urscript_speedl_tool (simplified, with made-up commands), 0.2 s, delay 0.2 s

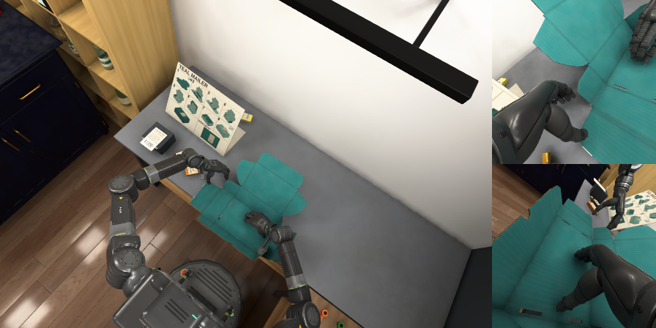R 154 1359 264, -1 100 2, -72 -2 69, 96, tips 16 -12 123, 21 106 124, 4 107 125, -12 107 121, -27 101 104. L -30 1339 493, 6 96 -28, -93 -5 -38, 73, tips 15 -3 124, 21 -90 125, 4 -91 125, -12 -91 122, -28 -92 108. Base. Camera 1374, 8 91 40, 100 -8 0

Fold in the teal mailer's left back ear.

right: speedl(in_tool([-0.001, -0.002, 0.001, 0.00, 0.00, 0.00]), a=5)
right: rq_move(0)
right: set_thumb([0.000, 0.000, 0.000])
right: set_index([0.000, 0.000, 0.000])
right: set_middle([0.000, 0.000, 0.000])
right: set_ring([0.000, 0.000, 0.000])
right: set_little([0.000, 0.000, 0.000])
left: speedl(in_tool([0.042, -0.034, 0.018, 0.00, 0.00, 0.00]), a=5)
left: rq_move(63)
left: set_thumb([0.000, 0.000, 0.000])
left: set_index([0.000, 0.000, 0.000])
left: set_middle([0.000, 0.000, 0.000])
left: set_ring([0.000, 0.000, 0.000])
left: set_little([0.000, 0.000, 0.000])
set_base([0.000, 0.000, 0.00])
